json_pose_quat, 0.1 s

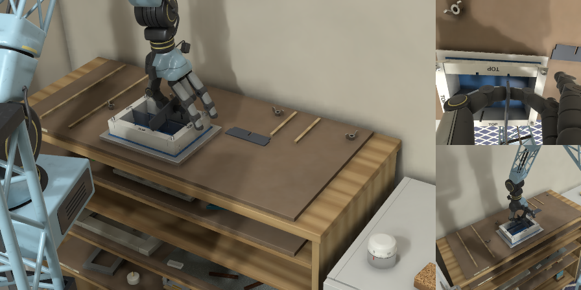R 670 -113 80, 0 -7 -100, -32 -94 6, 0, tips 0 -13 157, 30 98 176, 0 8 159, -30 95 177. Camera -851 -687 1010, 80 25 -54, 25 -97 -6
{"arm": {"position": [0.670, -0.113, 0.080], "rotation": [0.032, 0.986, -0.163, 0.006], "gripper": 0.000, "thumb": [0.000, -0.013, 0.157], "index": [0.030, 0.098, 0.176], "middle": [0.000, 0.008, 0.159], "ring": [-0.030, 0.095, 0.177]}}

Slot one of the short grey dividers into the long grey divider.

{"arm": {"position": [0.671, -0.114, 0.077], "thumb": [0.000, 0.001, 0.149], "index": [0.030, 0.097, 0.176], "middle": [0.000, -0.016, 0.143]}}
